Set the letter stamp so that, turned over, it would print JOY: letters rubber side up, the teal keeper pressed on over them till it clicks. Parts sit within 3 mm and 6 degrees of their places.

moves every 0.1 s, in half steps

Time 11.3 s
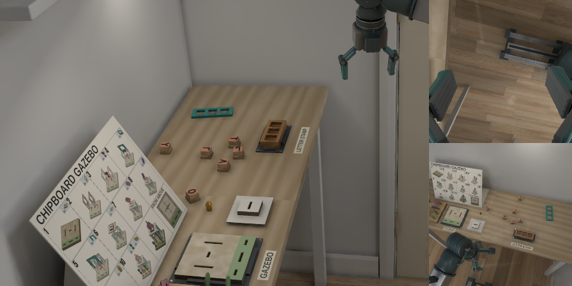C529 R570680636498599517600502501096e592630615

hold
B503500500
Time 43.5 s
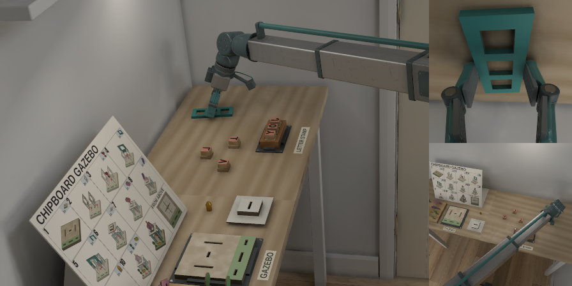C529 R469746746462592504490500401051e507690725

hold
hold
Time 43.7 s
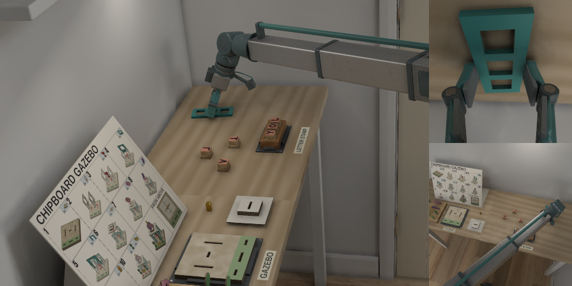C529 R469746746462592504490500401051e507690725

hold
hold
R503470496500510500500
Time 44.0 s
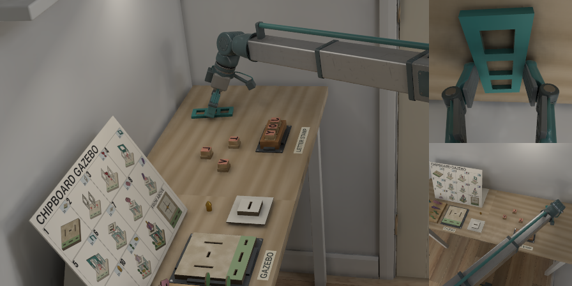C529 R469746746462592504490500401051e507690725

R509440491500524500500
R527416469500548500500
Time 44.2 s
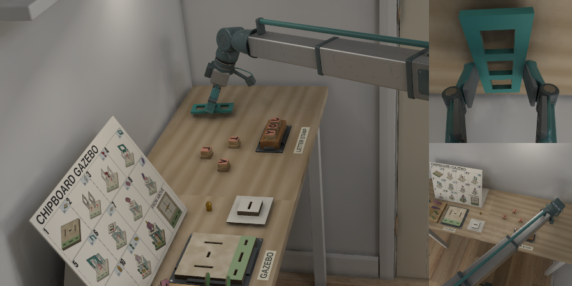C529 R470740745463593507482500402051e508687724

R549416447500566500500
R567438424500580500500
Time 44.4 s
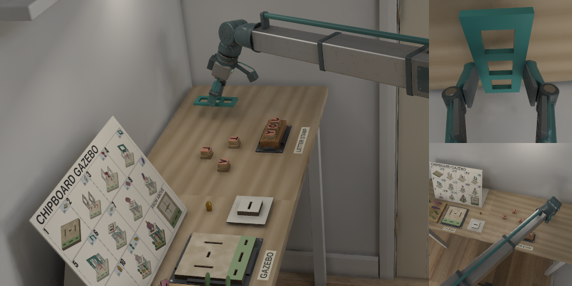C529 R475733741465593514462500407051e510680717

R576464415502588499500
R579484412502590499500
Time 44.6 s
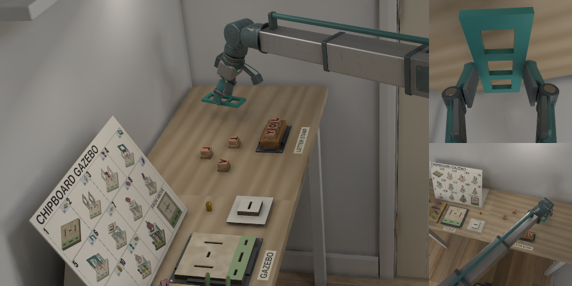C529 R481730733470593523439500420051e515677705

R580494414500592500500
R577498413500592500500
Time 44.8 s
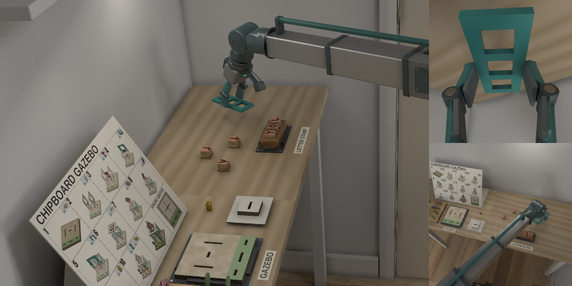C529 R488730726477593530421500439051e518676694

R578500414500592500500
R581502411500592500500
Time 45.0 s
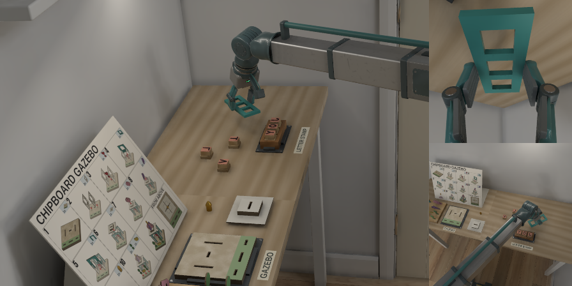C529 R495730718486593535407500463051e521676684

R584502409500592500500
R584504405500588500500
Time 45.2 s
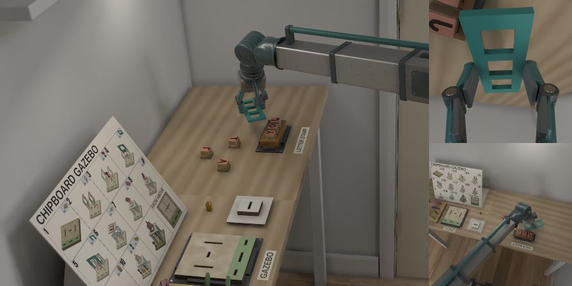C529 R502730710496593538401500489051e523676675

R582508408500578500500
R566518422500562500500
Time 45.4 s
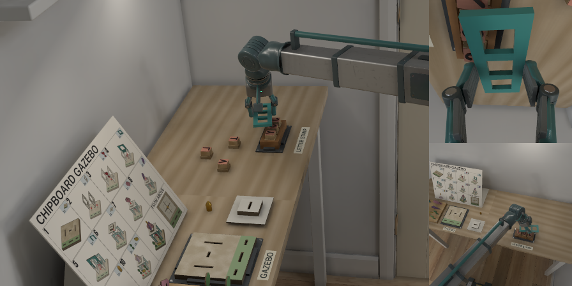C529 R509731702504592538401500511051e525676667

R548526445500544500500
R527522469
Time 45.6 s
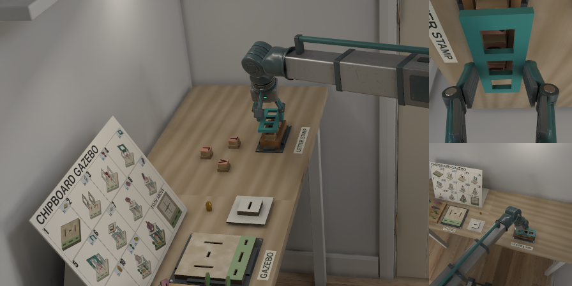C529 R513733698509592537403500524051e527678662

hold
hold
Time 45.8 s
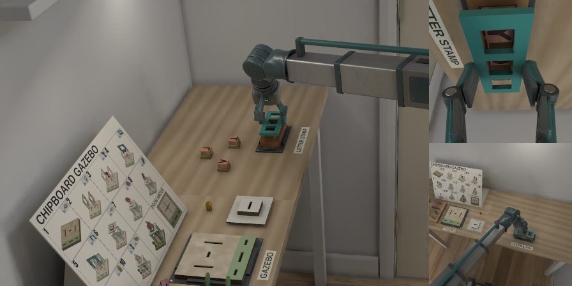C529 R514734697510592537403500526051e528679661

R500500500500502500500
hold
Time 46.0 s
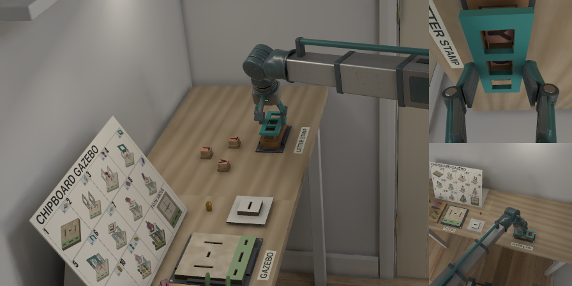C529 R514734697510592537403500526051e528679661

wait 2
R500502500
R498506501498500501500
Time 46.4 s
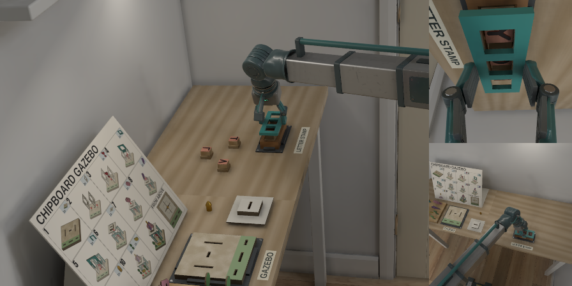C529 R514734697510592537404500526051e528679661

R497510499
R498512501
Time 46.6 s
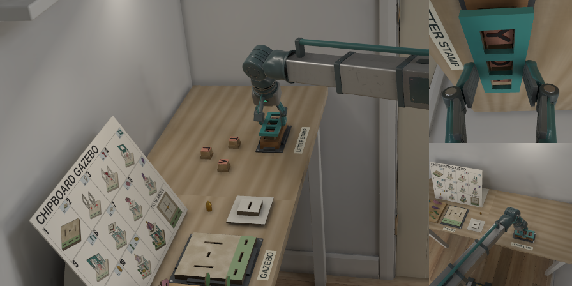C529 R514735697510593536404500527051e527680661

R500514500
R500514500
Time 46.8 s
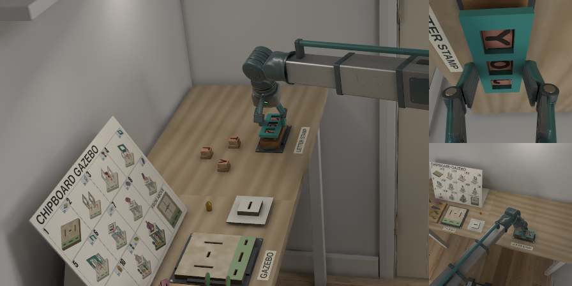C529 R514736697510593536404500527051e527681661

R500514500
R500514500
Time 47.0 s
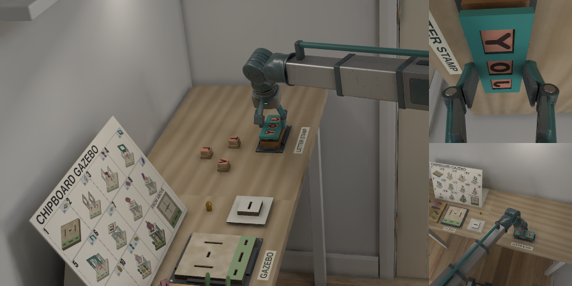C529 R514737697510593536404500527051e527682661

R500514500
hold
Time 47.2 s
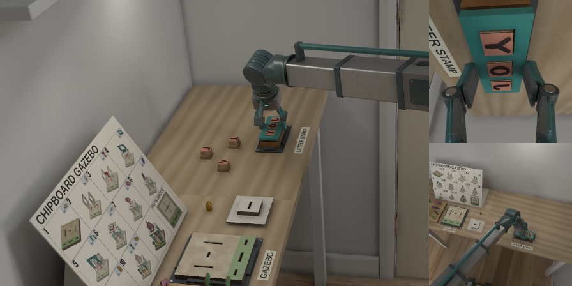C529 R514738697510593536404500527051e527683661

hold
R500506500
R500510500
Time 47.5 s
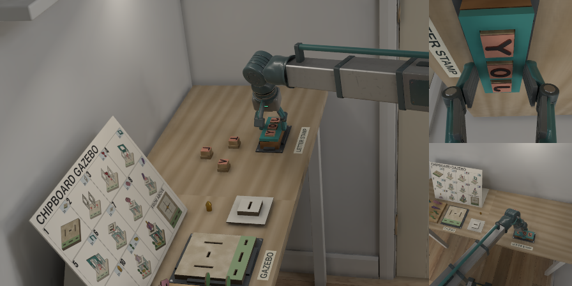C529 R514738697510593536404500527051e527683661

R500514500
R500518500
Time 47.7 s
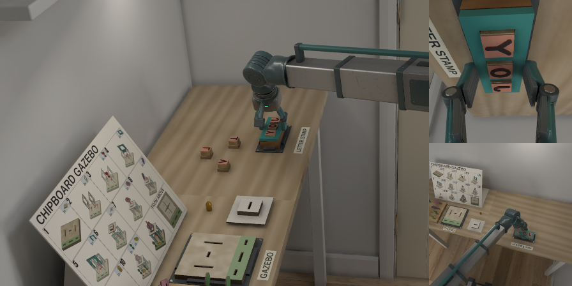C529 R514738697510593536404500526051e527684661

R500522500
R500526500
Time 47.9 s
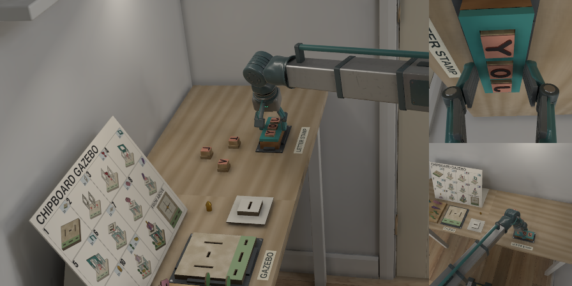C529 R514739697510593537404500526051e527684661

hold
hold
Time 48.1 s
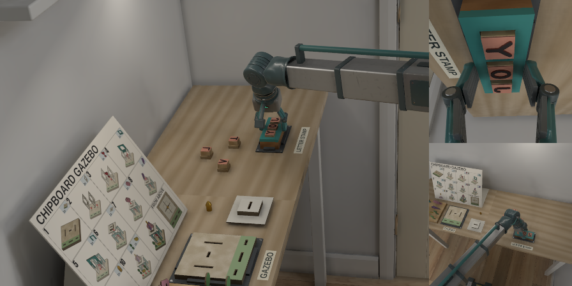C529 R514739697510592537404500526051e527684661

hold
R498514501
R498504501497500499513
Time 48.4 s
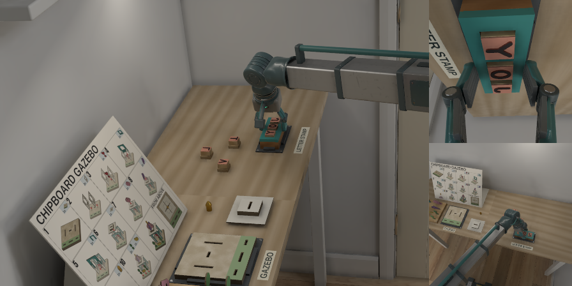C529 R514739697510592537404500526051e527684661

hold
R500502500
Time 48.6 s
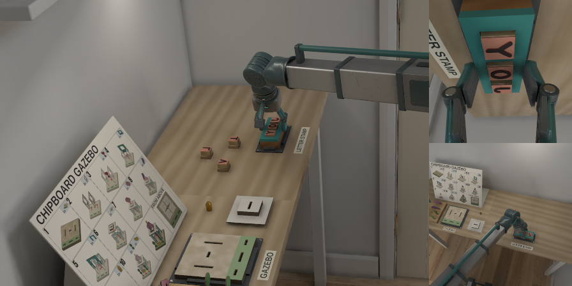C529 R514739697510593536404500526053e527684661

hold
hold
